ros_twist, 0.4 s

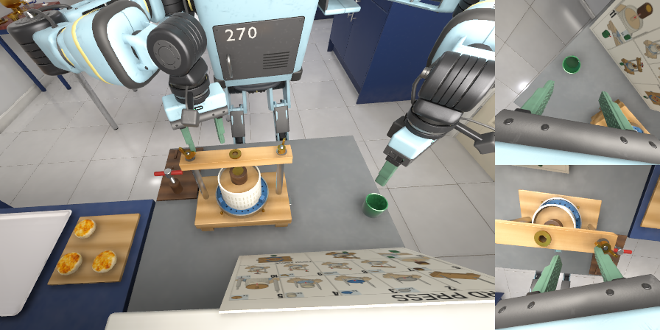R 463 -155 990, 0 -1 -100, 30 -95 1, 57. L 549 248 933, 0 0 -100, 53 -85 0, 78. Base. Camera 829 -61 1340, -63 -2 -77, 7 99 -8

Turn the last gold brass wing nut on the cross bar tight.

right_twist: {linear: {x: 0.057, y: -0.028, z: 0.000}, angular: {x: 0.00, y: 0.00, z: 0.00}}
right_gripper: {position: 0.056}
left_twist: {linear: {x: 0.000, y: 0.000, z: 0.000}, angular: {x: 0.00, y: 0.00, z: 0.00}}
left_gripper: {position: 0.078}
cmd_vel: {linear: {x: 0.000, y: 0.000}, angular: {z: 0.000}}
